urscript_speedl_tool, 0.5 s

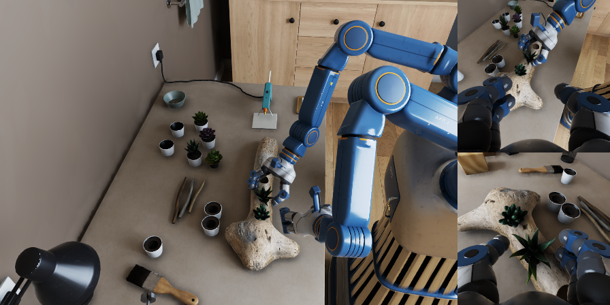R 73 928 781, -58 60 -55, -72 -7 69, 66, tips 0 -45 116, 15 44 118, -15 44 118. L 152 806 597, -27 60 75, 95 3 31, 56, tips 0 40 116, 16 -38 117, -15 -39 117. Camera 1027, -3 69 72, 100 5 0

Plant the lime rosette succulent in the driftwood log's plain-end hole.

speedl(in_tool([0.061, 0.056, -0.124, -0.20, -0.01, 0.09]), a=5) # right
rq_move(59) # right
set_thumb([0.000, -0.015, 0.000]) # right
set_index([0.000, 0.013, 0.000]) # right
set_middle([0.000, 0.014, 0.000]) # right
speedl(in_tool([0.000, 0.000, 0.000, 0.00, 0.00, 0.00]), a=5) # left
rq_move(129) # left
set_thumb([0.000, 0.000, 0.000]) # left
set_index([0.000, 0.000, 0.000]) # left
set_middle([0.000, 0.000, 0.000]) # left
